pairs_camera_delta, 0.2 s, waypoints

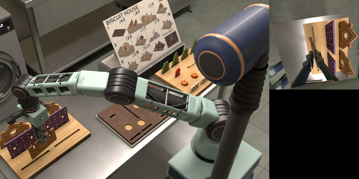R -367 190 1320, 0 71 71, -79 -43 43, 7. Base. Camera 1196, 0 -71 -70

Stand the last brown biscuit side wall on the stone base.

position x=+37 y=-19 z=+16 rotation rx=+0.0 ry=-6.1 rz=-6.7 grip=+1
